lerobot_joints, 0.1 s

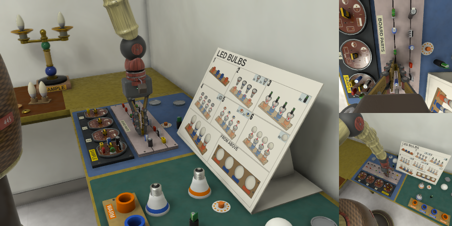R joints -30 45 39 81 0 15 -87, 497 274 818, 0 0 -100, 89 46 0, 8. Torso joints 412. Base. Camera 735 -705 1286, -13 91 -39, 99 11 -6
{"j1.pos": -30.4, "j2.pos": 44.6, "j3.pos": 38.9, "j4.pos": 80.8, "j5.pos": -0.3, "j6.pos": 15.3, "j7.pos": -86.8, "grip.pos": 6, "t1.pos": 411.7, "forward.pos": 0.0, "left.pos": 0.0, "turn_left.pos": 0.0}

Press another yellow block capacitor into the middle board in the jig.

{"j1.pos": -30.6, "j2.pos": 41.9, "j3.pos": 38.9, "j4.pos": 82.8, "j5.pos": -0.2, "j6.pos": 16.0, "j7.pos": -86.6, "grip.pos": 0, "t1.pos": 411.8, "forward.pos": 0.2, "left.pos": -0.1, "turn_left.pos": 0.0}
